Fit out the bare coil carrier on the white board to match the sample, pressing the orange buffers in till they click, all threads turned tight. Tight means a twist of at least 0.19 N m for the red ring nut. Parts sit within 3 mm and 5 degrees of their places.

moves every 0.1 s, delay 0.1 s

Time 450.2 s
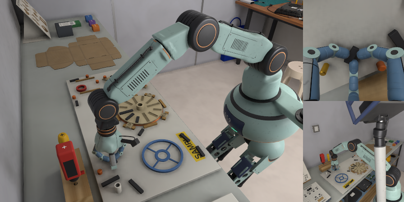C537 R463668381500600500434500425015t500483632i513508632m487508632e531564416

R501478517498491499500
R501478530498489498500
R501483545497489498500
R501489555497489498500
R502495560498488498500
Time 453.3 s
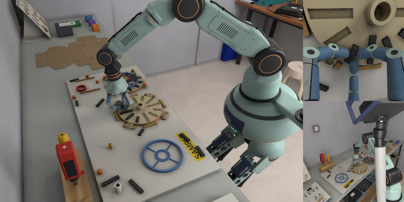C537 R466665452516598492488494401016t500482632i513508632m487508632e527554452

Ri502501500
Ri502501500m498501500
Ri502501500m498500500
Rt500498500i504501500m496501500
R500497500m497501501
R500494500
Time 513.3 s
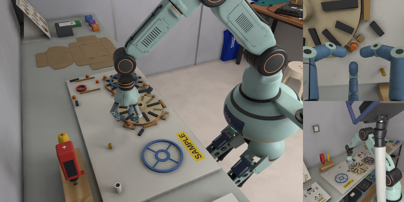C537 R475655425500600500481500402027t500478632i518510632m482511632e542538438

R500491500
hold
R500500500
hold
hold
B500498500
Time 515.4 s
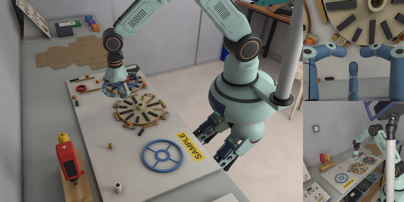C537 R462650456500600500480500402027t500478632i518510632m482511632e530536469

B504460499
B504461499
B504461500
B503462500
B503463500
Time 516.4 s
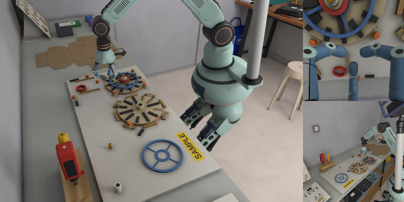C537 R444650495500600500480500402027t500478632i518510632m482511632e512536510

B503472500
B503475500
B502477500
B502479500
B502483500
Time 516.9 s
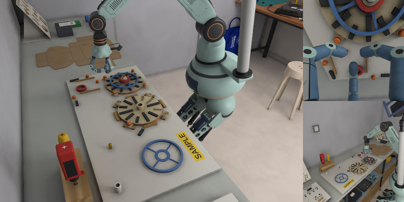C537 R439650507500600500480500402027t500478632i518510632m482511632e508536521

B501486500
B501489500
B501493500
B500496500
hold
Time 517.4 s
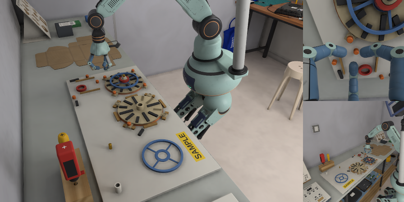C537 R436650514500600500480500402027t500478632i518510632m482511632e505536527

hold
hold
hold
R494500496
R488501492
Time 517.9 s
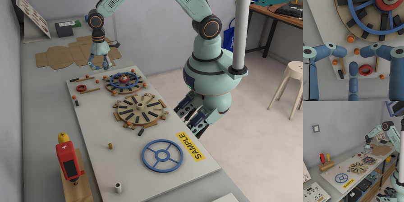C537 R436650514500600500480500402027t500478632i518510632m482511632e505536528

R485505490
R484508490
R487510492
R492511496
R497507498
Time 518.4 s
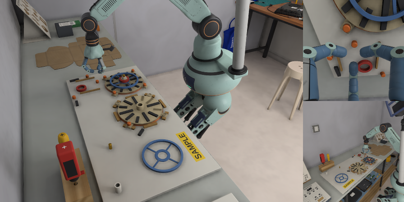C537 R429653510500600500480500402027t500478632i518510632m482511632e499542525

R499502500
R500500500
hold
R500501500
R500503500
R500507500
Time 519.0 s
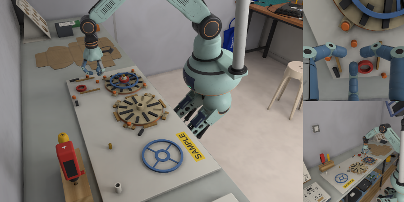C537 R428655509500600500480500402027t500478632i518510632m482511632e498544525

R500514500
R500520499500499500500
R500520499
R500517500
R500512500
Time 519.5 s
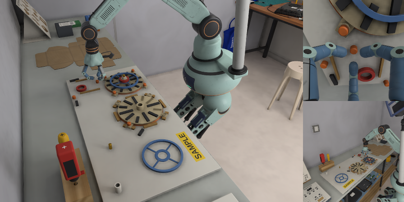C537 R428663509500600500481500402027t500478632i518510632m482511632e495547524

R500508500
R500505500
R500503500
hold
hold
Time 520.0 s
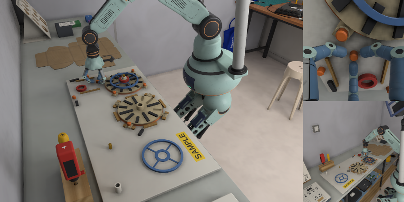C537 R428667509500600500481500402027t500478632i518510632m482511632e494550524

Rt500506500i496498500m504498500
hold
hold
Rt500504500i496498500m504498500
Ri496498500m504498500
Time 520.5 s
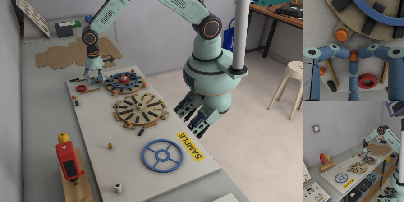C537 R428667509500600500481500402018t500484632i515509632m485509632e494550524

Rt500503500m504498500
Rt500504497i494496496m506496496
Rt500510492i485491488m515491488
Rt500514489i481489482m519489482
Rt500512491i483491485m517490485
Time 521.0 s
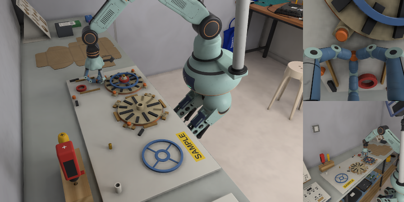C537 R428667509500600500481500402011t500487631i512507631m488507632e494550524

Rt500511493i484491487m516491487
Rt500510493i485492488m515491488
Rt500509493m514492488
R501496499t500508494i487493490m513492490
R502488498500499500500m513493490
R507482491500498500500
R513481480500497500500
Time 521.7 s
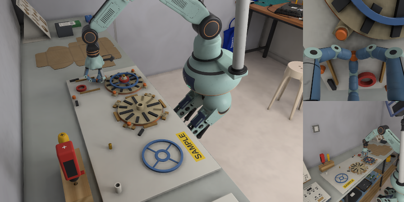C537 R428665509500600500481500402011t500487631i512507631m488507631e495548524

R521485468500496500500
R527492459500496500500
R532497452500496499500
R534499450500496499500
R533500451500496500500
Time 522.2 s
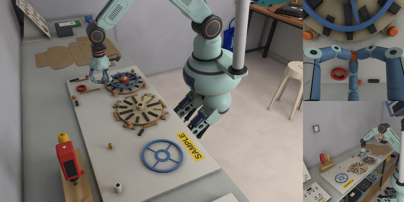C537 R442658488500600500489500401011t500487631i512507631m488507631e504541514

R530500455500496500500
R527500459499496499500
R523500466499496499500
R518502475
R512505482500498500500
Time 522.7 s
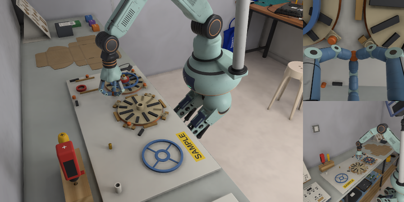C537 R456658466500600500496500400011t500487631i512507631m488507631e510540505

R507506489
R503503495499499500500
hold
hold
hold
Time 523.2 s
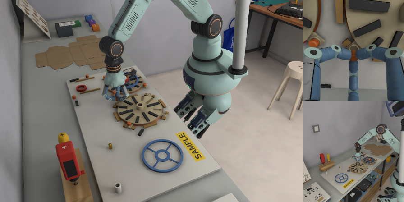C537 R459660461500600500498500400011t500487631i512507631m488507631e510541503

R499506500
R499511499499500499500
R500511499
R500508500
R500505500
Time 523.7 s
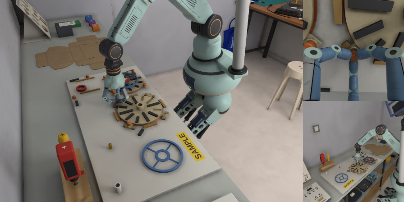C537 R459664461501600499498499400011t500487631i512507631m488507631e509543503

R500505500
R500506500
R500508500t500507495m512493490
R500510500t500509495i486493489m514492489
R500511501t500511494i484492488m516491488
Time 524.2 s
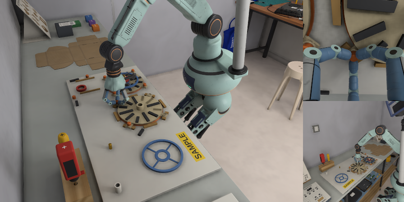C537 R459665461500600498498498400011t500487630i512506631m488507631e508544502

Rt500514491i481490485m519490485
R500509500t500515490i479489483m520488483
R500505500i479489482m520488482
R500500500t500512492i483491487m516491487
Rt500504497i494497496m506496496
R500500500t500499500i501500500m499500500
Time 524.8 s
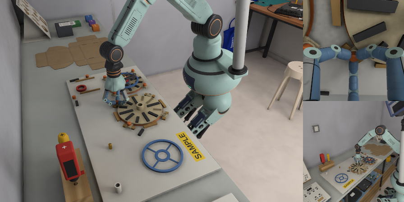C537 R459666461501600499498499400011t500487630i512506630m488507630e508544502

Rt500497500i503502500m497502500
Rt500496500
hold
Rm499501500
Rt500498501i501501501m498501501
R500499500t500496502i503502502m496502502
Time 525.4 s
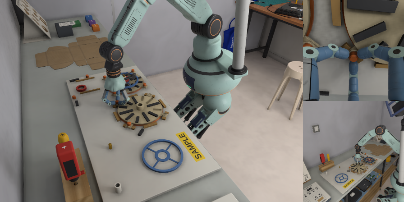C537 R459666461501600499498499400018t500482630i515508631m485509631e508544502

R500496500i504503502
R500493500m497502501
R500494500
Rt500499500
hold
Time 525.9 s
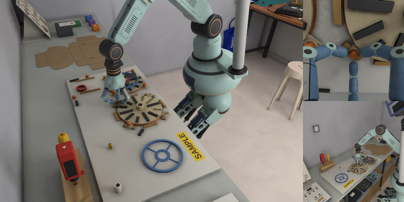C537 R459663461501600499498499400027t500479632i519511632m481511632e509543503

hold
R498492501500498500500
R494484502500496500500
R484481504501494500500
R472484507501493500500
R460490510500492500500
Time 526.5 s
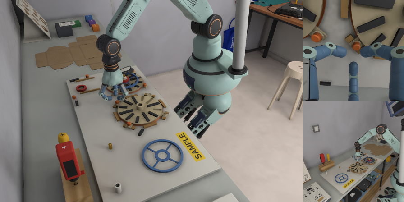C537 R455658462501600499503499400028t500478632i519511632m481511632e509542504

R450495512500492501500
R445499513500493501500
R444500513500493501500
R448500512500492501500
R454500511500492501500
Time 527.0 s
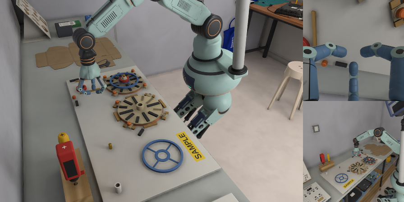C537 R426655469501600500519499402028t500478632i519511632m481511632e494558507

R460501510500492501500
R467501508500493501500
R475500506500495501500
R482500505500496501500
R490500502
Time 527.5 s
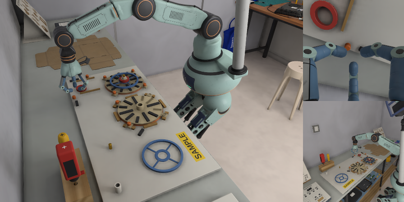C537 R409655474501600500531500405028t500478632i519511632m481511632e486573508

hold
hold
R500500500
R500501500
R499503500
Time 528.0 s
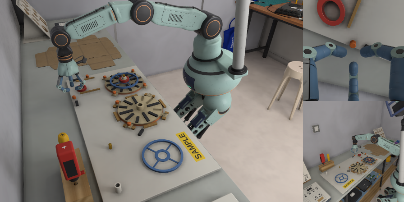C537 R406655475500600500532500405028t500478632i519511632m481511632e485576508

R499507500
R499514500
R499520500
R499520500
R499517500
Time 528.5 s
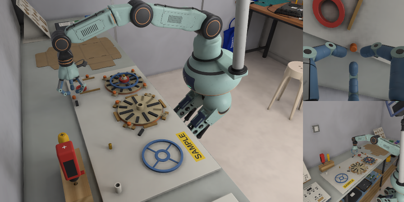C537 R406661475500600500532500405028t500478632i519511632m481511632e484579507

R500512500
R500508500
R500504500
R500503500
hold
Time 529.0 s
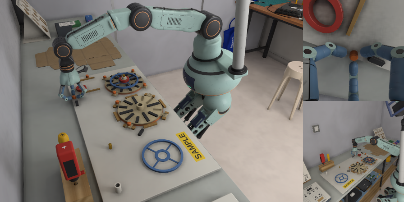C537 R406667475500600500532500405028t500478632i519511632m481511632e484583507

hold
Rt500505500i496498500m504498500
hold
Ri496498500m504498500
Rt500504500i496497500m504497500
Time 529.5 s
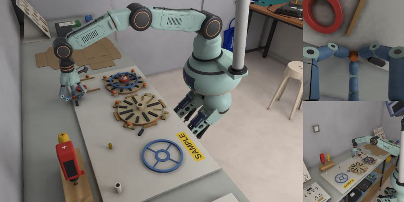C537 R406667475500600500532500405021t500482632i516509633m484510632e484583507

Ri496497500m504497500
Rt500503500i496498500
Rt500500499i497499498m502499498
Rt500506495i490494492m510494492
Rt500512491i483490485m517490485
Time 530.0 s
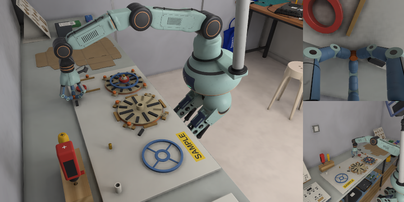C537 R406667475500600500532500405013t500485632i512507632m487507632e484583507

Rt500513490i482490484m518490484
Rt500513491m518491485
Rm518491486
Rt500512492i483490486
R500499500m517491486
R503491500
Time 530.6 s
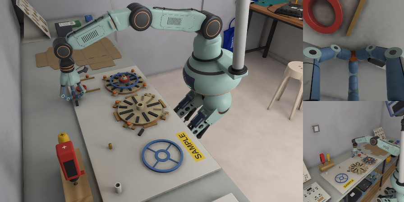C537 R406667475500600500532500405011t500486631i512506631m488506631e484583507

R507483500t500511493i484491487m516491487
R520480500
R534483501m515492488
R549488502t500510493i485492488
R559495503
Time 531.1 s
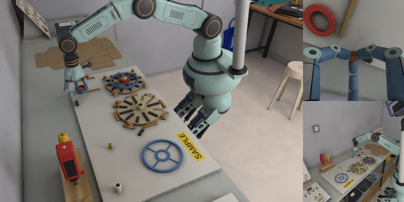C537 R417659475499600499532500405011t500486631i512506631m488506631e492560508

R564499503501500499500
R565500503
R565500503
R565500504
R565501503
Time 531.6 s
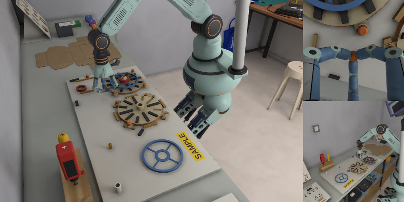C537 R447658476499600500532500405011t500486631i512506631m488506631e506541510

R564501502
R561500503
R556500503
R549501502
R540501501
